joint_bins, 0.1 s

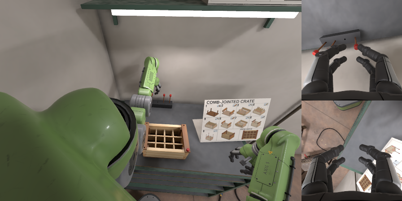R joints -15 2 69 37 127 138 65, 545 -75 166, 0 0 -100, 23 97 0, 38, tips 18 -27 147, 18 27 147, -18 26 147, -18 -26 146. L joints 40 38 33 34 142 119 43, 561 589 188, 14 6 -99, -54 84 -2, 26, tips 18 21 147, 18 -21 147, -18 -21 146, -18 21 147. Torso joints 841. Base. Head 50 46. Camera 87 64 809, 45 53 -72, 76 -65 0

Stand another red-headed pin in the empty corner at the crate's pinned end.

128 128 128 128 128 128 128 77 128 128 128 128 128 128 128 128 128 128 128 128 129 136 120 124 132 121 132 54 128 128 128 128 128 128 128 128 128 128 128 128 128 128 128 128 128 128
